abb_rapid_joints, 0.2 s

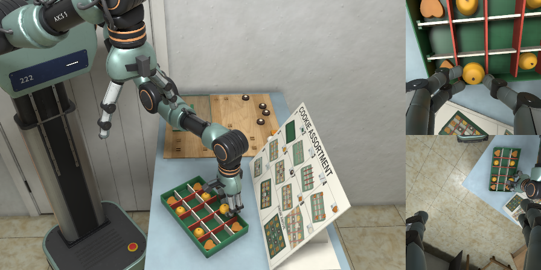R joints 108 -21 9 7 -116 -67, 624 -11 1347, 0 0 -100, 0 100 0, 126, tips 0 -75 146, 12 74 147, -12 74 147. L joints 47 -1 49 -1 -95 -13, 644 226 912, 0 0 -100, -97 24 0, 25, tips 0 21 145, 12 -22 147, -12 -19 146. Torso joints 799. Base. Camera 1119 -285 1741, -59 51 -63, 66 75 0
T_ROB_R: MoveAbsJ [108.3,-20.8,9.2,7.1,-116.3,-67.0], vmax, fine, tool0;
T_ROB_R: g_MoveTo 126.1;
T_ROB_R: Set_thumb [0.0,-74.9,145.6];
T_ROB_R: Set_index [11.5,73.7,146.7];
T_ROB_R: Set_middle [-11.5,73.7,146.7];
T_ROB_L: MoveAbsJ [46.6,-1.3,48.6,-1.1,-95.2,-12.7], vmax, fine, tool0;
T_ROB_L: g_MoveTo 24.8;
T_ROB_L: Set_thumb [0.0,21.5,145.2];
T_ROB_L: Set_index [11.5,-21.9,146.6];
T_ROB_L: Set_middle [-11.5,-18.9,145.8];
Set_torso [798.9];
Set_base [0.0,0.0,0.0];

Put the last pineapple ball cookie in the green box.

T_ROB_R: MoveAbsJ [109.2,-20.8,7.5,7.4,-115.4,-67.1], vmax, fine, tool0;
T_ROB_R: Set_index [11.5,73.6,146.8];
T_ROB_R: Set_middle [-11.5,73.6,146.8];
T_ROB_L: MoveAbsJ [46.4,-1.3,49.1,-1.0,-95.2,-12.8], vmax, fine, tool0;
T_ROB_L: g_MoveTo 10.1;
T_ROB_L: Set_thumb [0.0,18.5,144.4];
T_ROB_L: Set_index [11.5,-17.1,145.4];
T_ROB_L: Set_middle [-11.5,-18.6,145.7];
